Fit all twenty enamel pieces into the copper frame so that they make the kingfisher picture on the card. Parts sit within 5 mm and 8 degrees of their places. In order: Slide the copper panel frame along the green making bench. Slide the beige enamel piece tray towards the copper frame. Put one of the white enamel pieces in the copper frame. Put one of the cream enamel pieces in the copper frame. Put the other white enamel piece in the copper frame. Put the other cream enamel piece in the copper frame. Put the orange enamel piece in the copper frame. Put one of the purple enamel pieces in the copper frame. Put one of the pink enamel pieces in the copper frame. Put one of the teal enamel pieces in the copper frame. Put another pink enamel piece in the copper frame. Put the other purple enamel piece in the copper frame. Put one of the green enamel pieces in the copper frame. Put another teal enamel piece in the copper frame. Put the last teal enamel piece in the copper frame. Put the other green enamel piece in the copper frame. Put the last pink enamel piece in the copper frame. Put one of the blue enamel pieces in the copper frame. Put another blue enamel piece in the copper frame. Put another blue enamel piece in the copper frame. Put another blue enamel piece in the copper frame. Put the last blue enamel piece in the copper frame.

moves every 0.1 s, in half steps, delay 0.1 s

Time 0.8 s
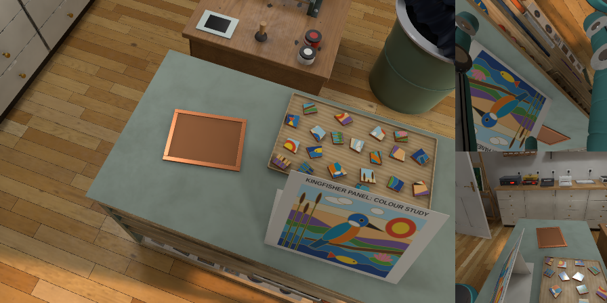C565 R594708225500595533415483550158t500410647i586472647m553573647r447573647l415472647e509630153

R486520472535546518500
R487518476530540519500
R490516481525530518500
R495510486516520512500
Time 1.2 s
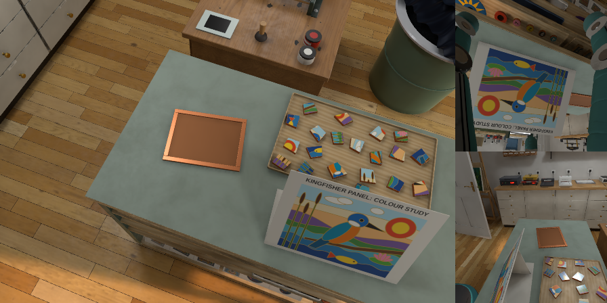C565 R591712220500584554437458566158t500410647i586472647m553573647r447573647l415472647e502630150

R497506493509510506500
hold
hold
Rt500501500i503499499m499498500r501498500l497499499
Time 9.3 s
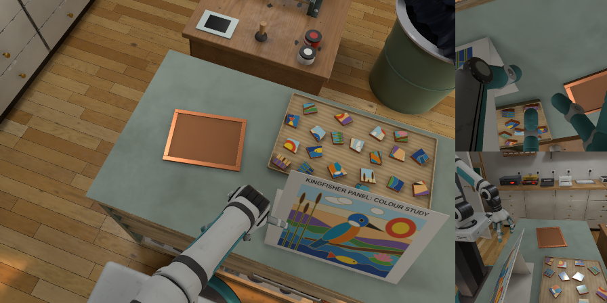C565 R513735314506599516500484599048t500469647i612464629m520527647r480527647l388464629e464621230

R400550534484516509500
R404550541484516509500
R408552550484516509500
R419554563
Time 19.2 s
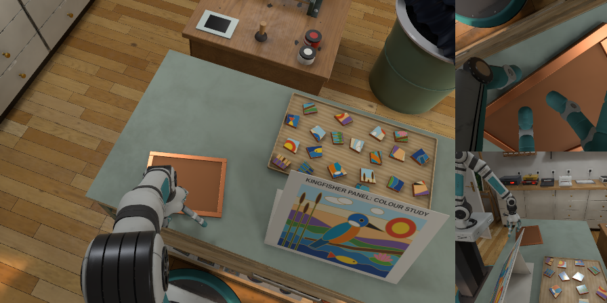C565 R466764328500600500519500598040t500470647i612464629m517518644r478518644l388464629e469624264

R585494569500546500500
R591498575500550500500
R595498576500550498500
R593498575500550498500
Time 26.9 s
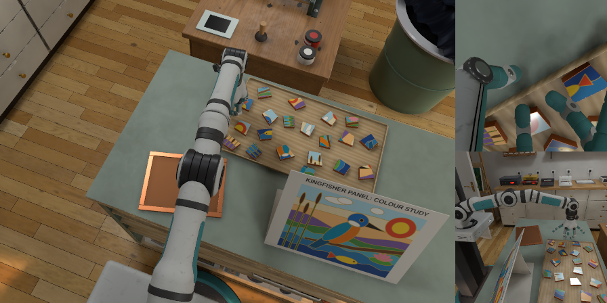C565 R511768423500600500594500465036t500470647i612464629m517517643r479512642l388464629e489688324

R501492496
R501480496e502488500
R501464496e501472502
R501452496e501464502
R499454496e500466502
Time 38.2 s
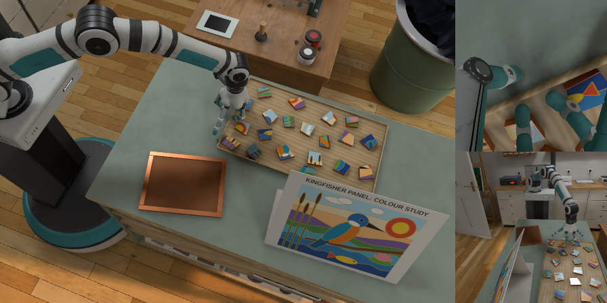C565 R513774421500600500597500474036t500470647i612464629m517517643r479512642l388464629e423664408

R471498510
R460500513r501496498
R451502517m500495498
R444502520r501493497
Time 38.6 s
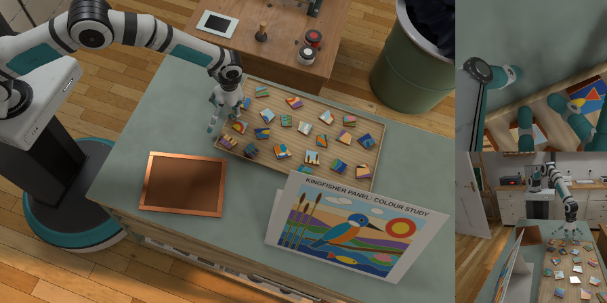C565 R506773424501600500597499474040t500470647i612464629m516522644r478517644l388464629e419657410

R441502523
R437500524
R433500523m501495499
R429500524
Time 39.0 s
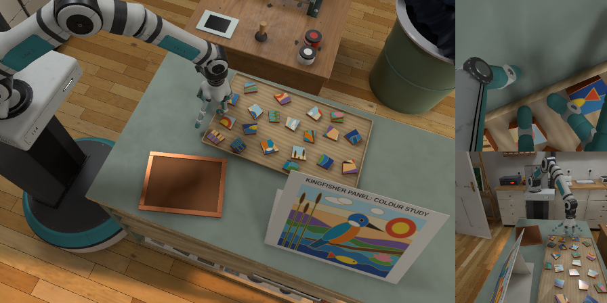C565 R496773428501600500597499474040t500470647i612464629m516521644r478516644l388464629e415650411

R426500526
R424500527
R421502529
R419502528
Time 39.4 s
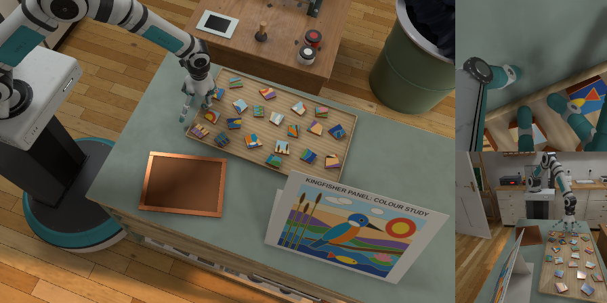C565 R479773435501600500597499474040t500470647i612464629m516522644r478516644l388464629e407640415

R419502530
R417500530
R417500530
R417500530
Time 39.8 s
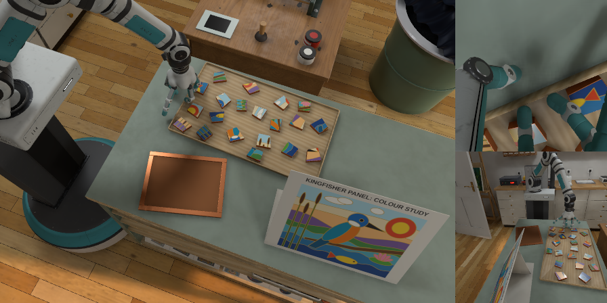C565 R465773441501600500597499474040t500470647i612464629m516521644r478516643l388464629e401635417

R419502528
R419502528
R419500528
R422500527
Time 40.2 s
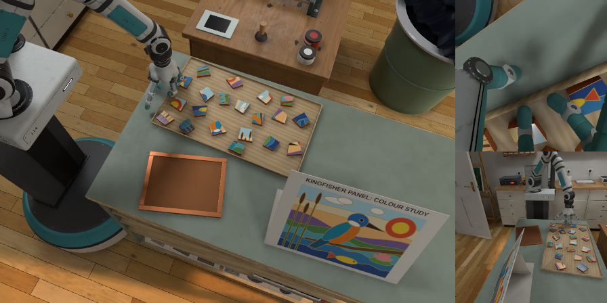C565 R447773448501600500596499474040t500470647i612464629m516521644r478516643l388464629e392628421

R426502526
R429502524
R431502523
R435500522
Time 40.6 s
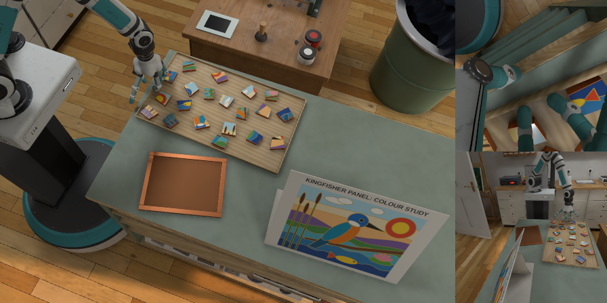C565 R435773453501600500596499474040t500470647i612464629m516521644r478516643l388464629e387626423

R440502519
R446502518
R451500517
R456500514
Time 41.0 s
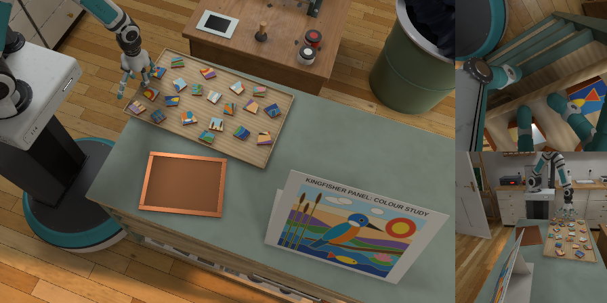C565 R423773458501600500597499474040t500470647i612464629m516521644r478516643l388464629e381623426

R463500510
R470500507
R476500507
R483500504
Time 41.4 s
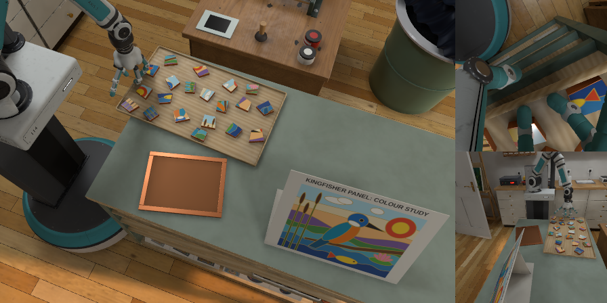C565 R417773460501600500597499474040t500470647i612464629m516521644r478515643l388464629e378622427

R492498500
R499490498
R499474498
R496462499
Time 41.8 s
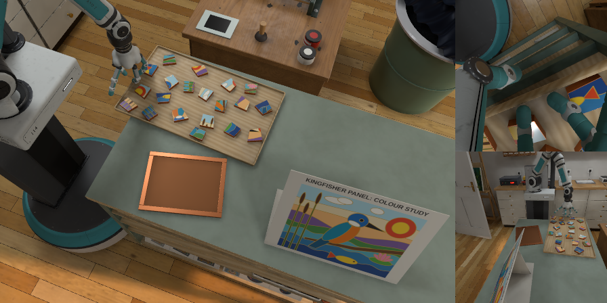C565 R417771460500600500597500474037t500470647i612464629m517518644r479511642l388464629e376621426

R498472500
R498490500
hold
hold
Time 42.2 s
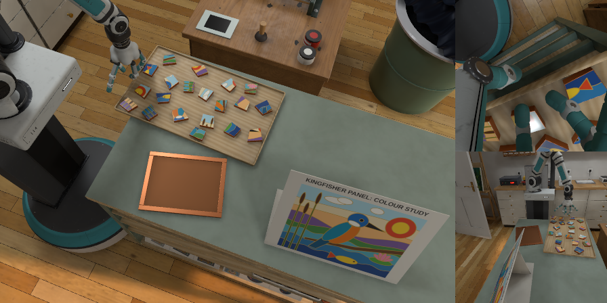C565 R417767460500600500597500474036t500470647i612464629m517517643r479510641l388464629e374619424

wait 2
R500498498
R502500499
hold
R500498498
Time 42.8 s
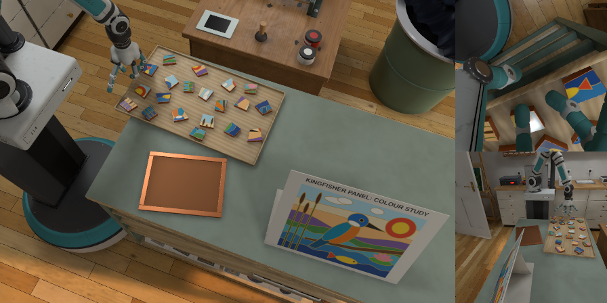C565 R417768460500600500597500474035t500470647i612464629m517517643r479510641l388464629e375619424

hold
hold
R513486489500508500500
R530476476500520500500
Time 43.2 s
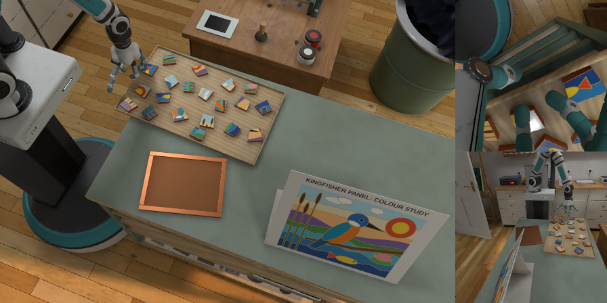C565 R418766459500600500596500472035t500470647i612464629m517517643r479510641l388464629e374619423

R555476457500536500500
R579484442500548500500
R596492432500558500500
R603498429498562500500
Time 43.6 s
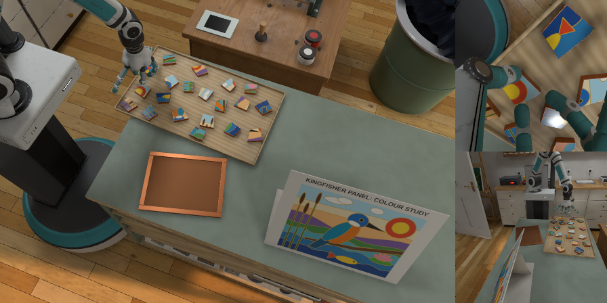C565 R435763448499600501580501440035t500470647i612464629m517517643r479510641l388464629e380620417

R604498426498564500500
R602498425499566498500
R602498425499566498500
R604500426499564498500
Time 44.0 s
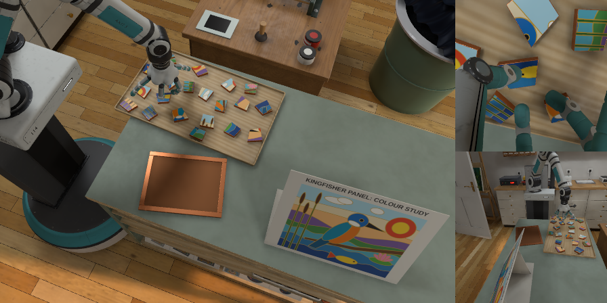C565 R458763432499600500542500409035t500470647i612464629m517517643r479510641l388464629e392625411

R604500426499564498500
R601502427500562498500
R592506433500558498500
R579510442498550500500
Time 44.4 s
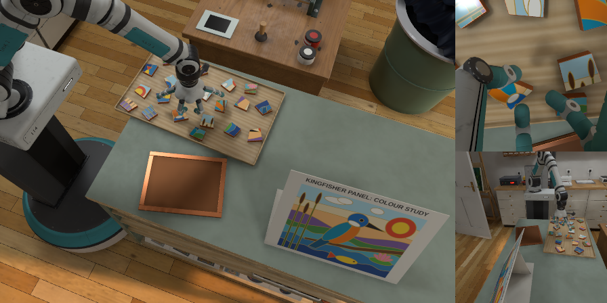C565 R480764416499600501495501400035t500470647i612464629m517517643r479510641l388464629e404634405

R557512460498536500500
R535510475499522498500
R513504489499510498500
R501500496
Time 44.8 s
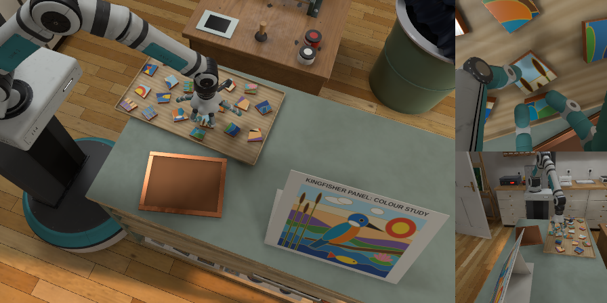C565 R489766409499600500476500403035t500470647i612464629m517517643r479510641l388464629e410640402

hold
hold
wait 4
Rt500492500m502510503r500514505
hold
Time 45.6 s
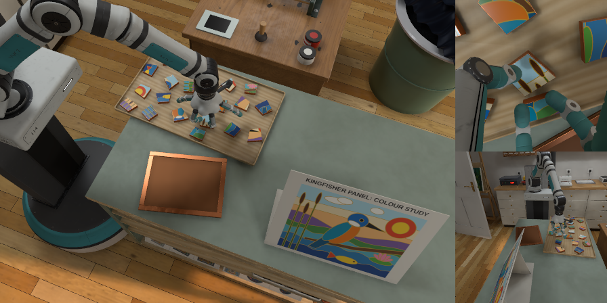C565 R489767410500600500476500403036t500469647i612464629m517517643r479510641l388464629e410640402

Rm502508503r501514505
Rr501507502
Rt500499500
hold
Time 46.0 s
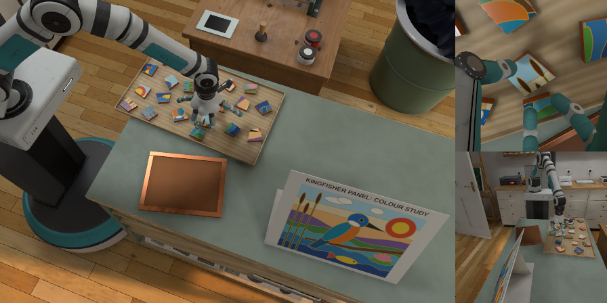C565 R489767410500600500476500403052t500462647i612464629m519526647r481526647l388464629e410640402

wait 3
R500512502
R503524503
R501524502
R500514500
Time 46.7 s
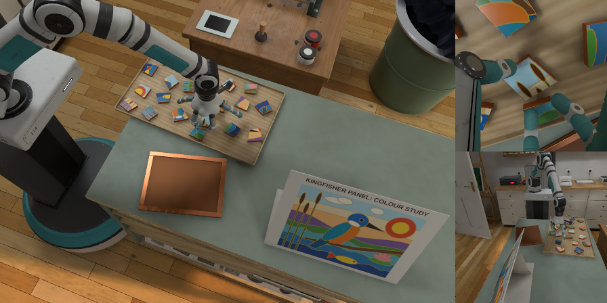C565 R490770410500600500476499403053t500461647i612464629m519526647r481526647l388464629e412643403

R496506499
hold
hold
hold
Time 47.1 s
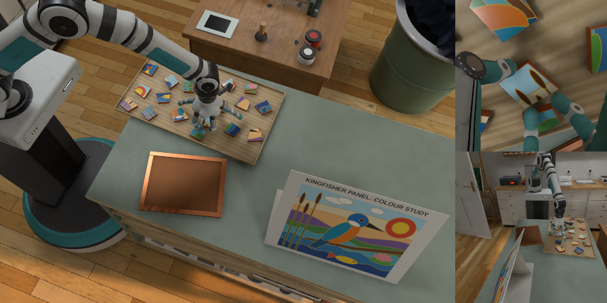C565 R490772410500600500476500403053t500461647i612464629m519526647r481526647l388464629e412644403

Rt500511501m496495501r504495501
hold
Rt500512500m496494500r504494500
Rt500514497m496494498r505493498
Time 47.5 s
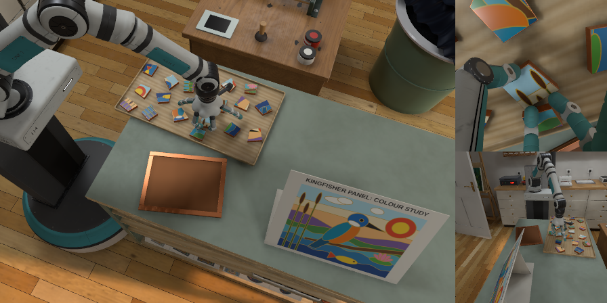C565 R490771410500600500476500403041t500471648i612464629m516523648r483524648l388464629e412643403

R498500500t500516496m494491497r506491497
Rt500517494m494489495r506489495
Rt500519492r505488495
Rt500519490m496488495r503487495
R497502497500500500500t500517490m497487495r502486495
hold
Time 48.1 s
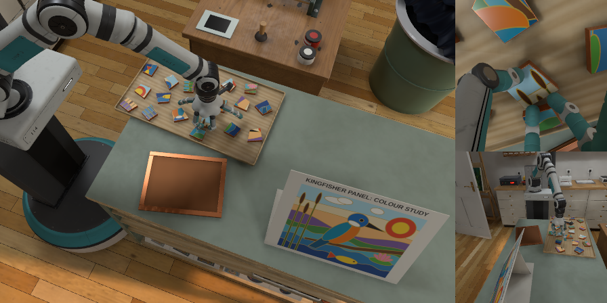C565 R490771410500600500476500403040t500474648i612464629m515524649r484524649l388464629e412643403

hold
hold
R496484499
R495470497
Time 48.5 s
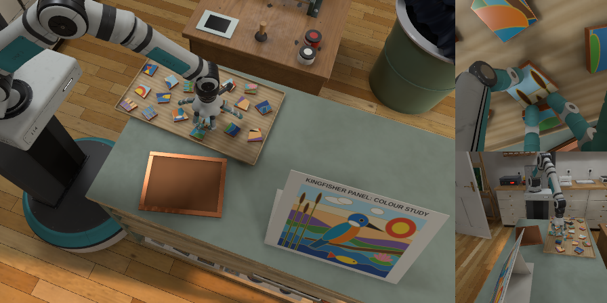C565 R490771410500600500476500403040t500473648i612464629m515524648r484524649l388464629e411643403

R487466487500498498500
R472472471500496500500
R453478448500496500500
R435486427500494500500
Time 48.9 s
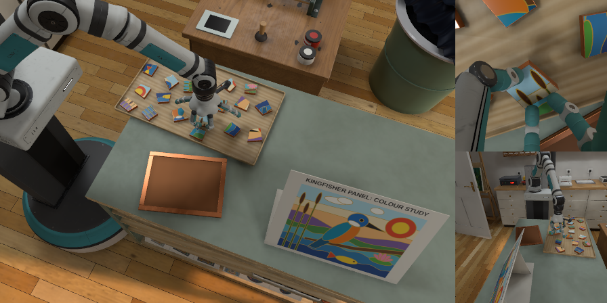C565 R486765406500600500478500402040t500473647i612464629m515524648r484524649l388464629e406636400

R420492413500492500500
R413496408500492500500
R413498408500492502500
R415500408500492502500
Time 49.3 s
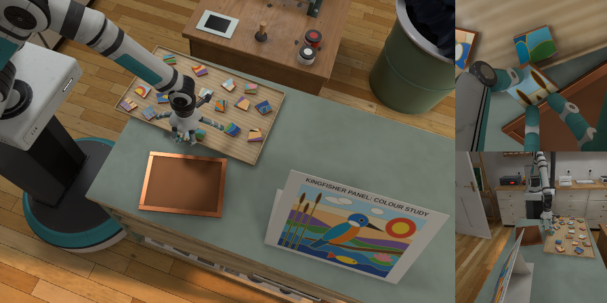C565 R469764387501600500484500401040t500473647i612464629m515524648r484524649l388464629e396627391

R421506416500492500500
R431508426500494500500
R451508447498496501500
R469508466498496501500
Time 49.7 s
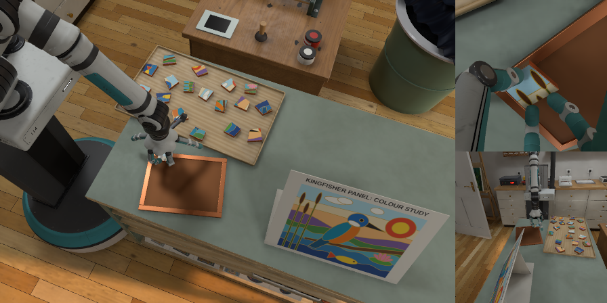C565 R453765370501600501489501401040t500473647i612464629m515524648r484524649l388464629e390623384

R483506484
hold
hold
hold
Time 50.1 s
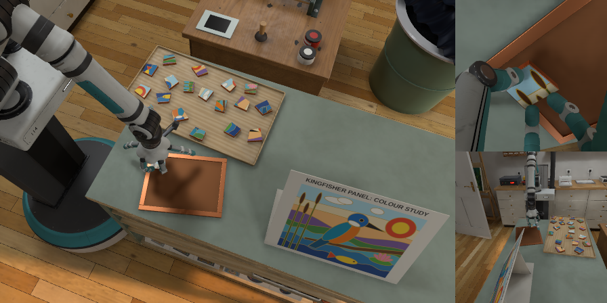C565 R450767366500600500491500400040t500473647i612464629m515524648r484524649l388464629e389623383

R503500503
R505504505
R503510503
R500512500
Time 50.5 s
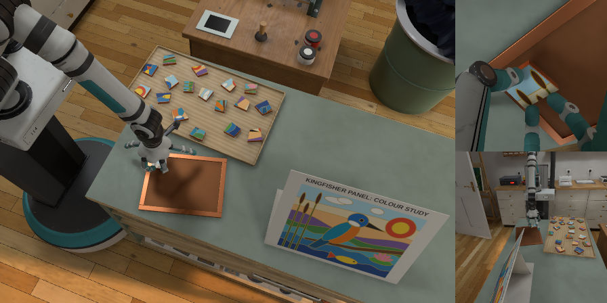C565 R451768367500600500490500400040t500473647i612464629m515524648r484524649l388464629e391624383

R498512500
R496512501
R493508504
R490502508
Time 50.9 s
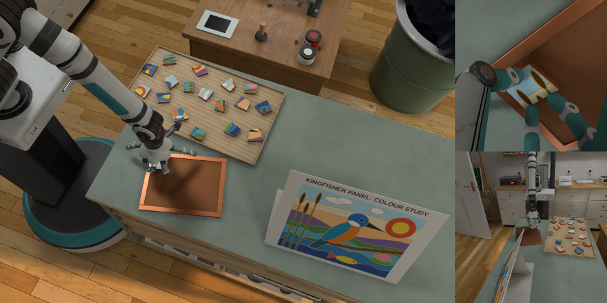C565 R451771368500600500490500400040t500473647i612464629m515524648r484524649l388464629e393626383

R490498506
hold
hold
Rt500490500m504506500r495503499
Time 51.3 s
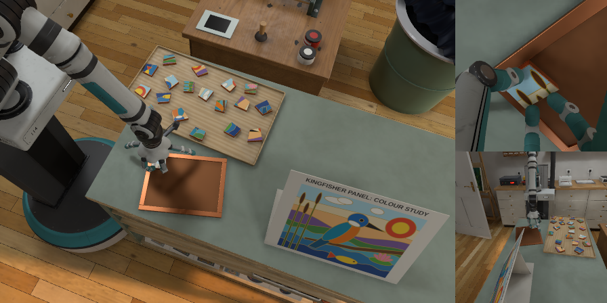C565 R450771369500600500490500400040t500473647i612464629m515524649r484524649l388464629e392625383

Rt500493497m504505499r494502499
Rr493501499
Rt500492500m504505500r497501499
Rt500496502m502502500r501500499
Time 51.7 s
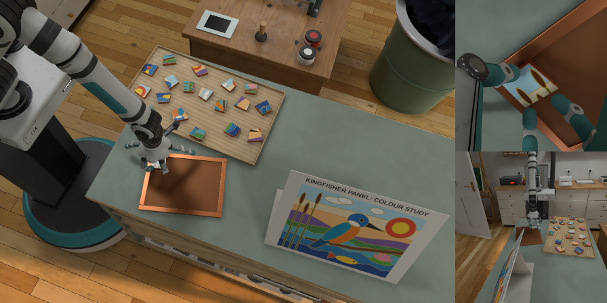C565 R450771369500600500490500400052t500466645i612464629m519529648r478525647l388464629e392625383

Rt500499502r503500500
Rm501500499r503499500
Rt500502500
hold
hold
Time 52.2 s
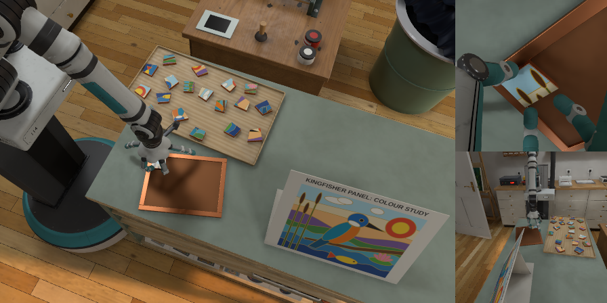C565 R450771369500600500490500400052t500465647i612464629m521530647r481525647l388464629e392625383

R498488500
R500478502
R505470514500492500500
R514468530500484500500
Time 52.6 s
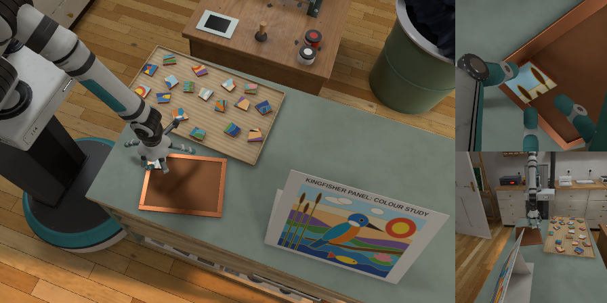C565 R450767370500600500493500400052t500465647i612464629m521530647r482525647l388464629e390624385

R528472556500472500500
R541482579502462500500
R548490595502454500500
R550496602500450498500
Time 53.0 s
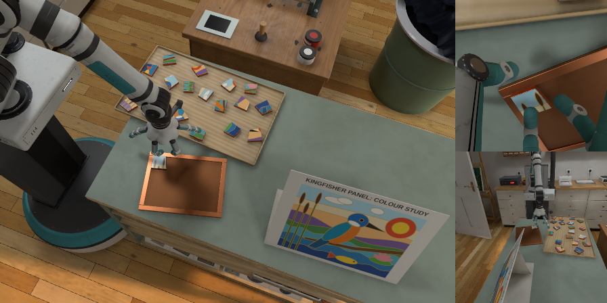C565 R459763387500600500520500402052t500465647i612464629m521530647r482524647l388464629e392624392

R552498604500450498500
R552498603502450500500
R552498603502448500500
R552498604502448499500
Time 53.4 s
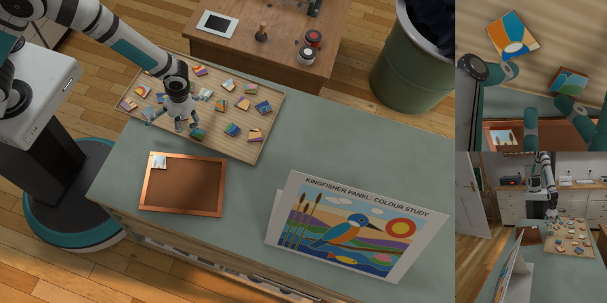C565 R471763410500600499556500417052t500465647i612464629m521530647r482524647l388464629e398629402

R552500604502450499500
R552502603500450500500
R546506593500454500500
R539510579502460499500
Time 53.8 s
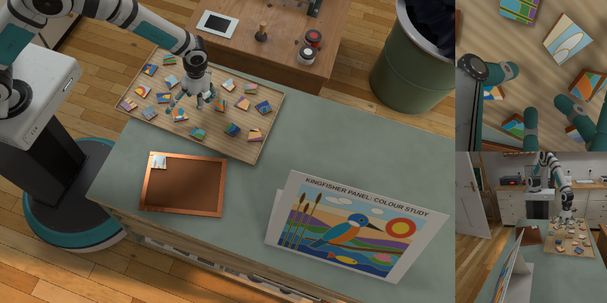C565 R483764432499600499583500444052t500465647i612464629m521530647r482524647l388464629e406638413

R528510556502472499500
R517508535502482499500
R507504516
hold
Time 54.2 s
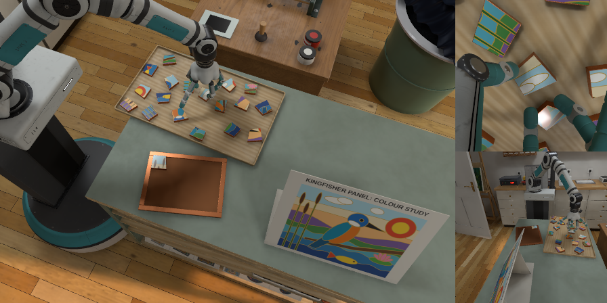C565 R488766441500600500591500458052t500465647i612464629m521530647r482524647l388464629e409643417

R498498500
hold
R499500498
R497512495
R497524493
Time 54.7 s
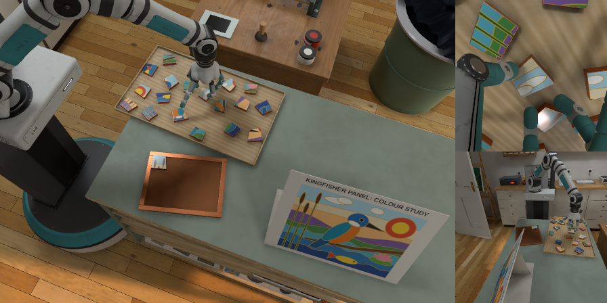C565 R488767441500600500591500458052t500465647i612464629m521530647r482524647l388464629e409644417

R497524493
R497514497
R496504499
hold
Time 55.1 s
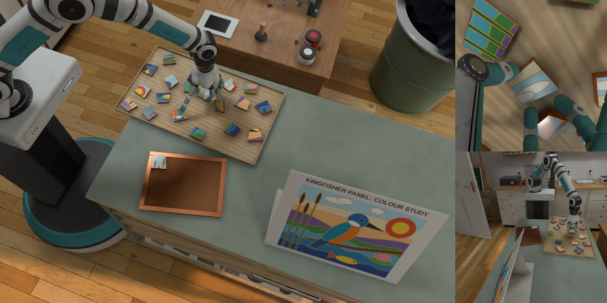C565 R488772441500600500591500458052t500465647i612464629m521530647r482524647l388464629e411646417

R498498500
hold
Rt500510501m496494501r504496501
Rt500509501
Rt500510500m496494500r504495500
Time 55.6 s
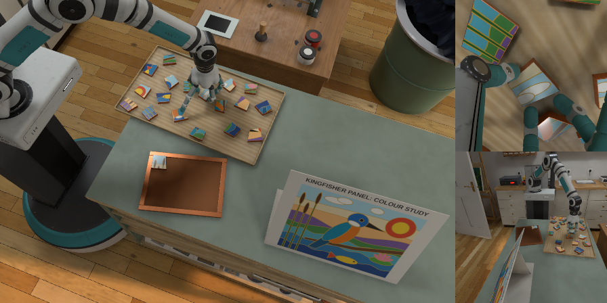C565 R488772441500600500591500458043t500472648i612464629m519527648r484522648l388464629e411646417

Rt500512498m496494499r505493499
Rt500512498m495492497r505493498
Rt500512498m494490496r504493498
Rt500515495m495488495r505491496
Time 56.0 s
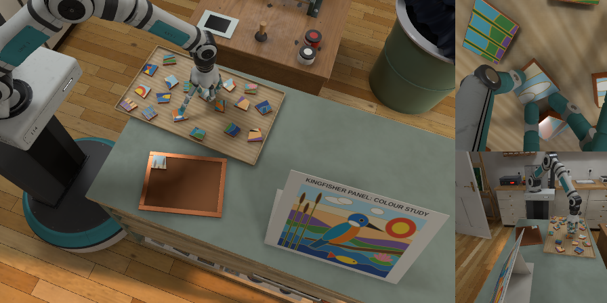C565 R488771441500600500591500458035t500477649i612464629m516525648r486521649l388464629e411645417

Rt500516493m496487495r505489495
Rt500517490m498486495r504488495
Rt500515491m500485495r503487495
hold
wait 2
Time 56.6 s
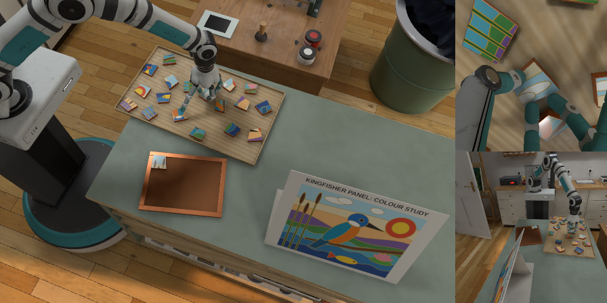C565 R488771441500600500590500457034t500476648i612464629m515524648r487520648l388464629e411646417

R496486499
R495470497500498500500
R493464484500488500500
R487472468500476500500
R478480444500456500500
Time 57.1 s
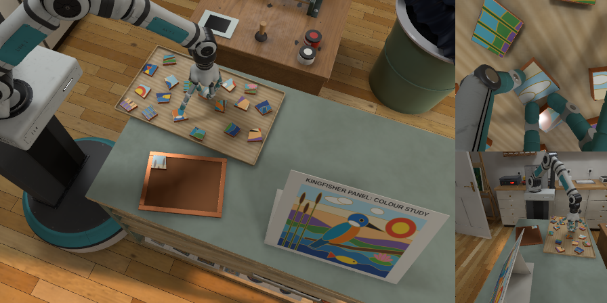C565 R487766438500600500593500464034t500476648i612464629m516524648r487520649l388464629e408641415

R472486419500436500500
R467492406500426500500
R464496401500422500500
R462496401498418500500
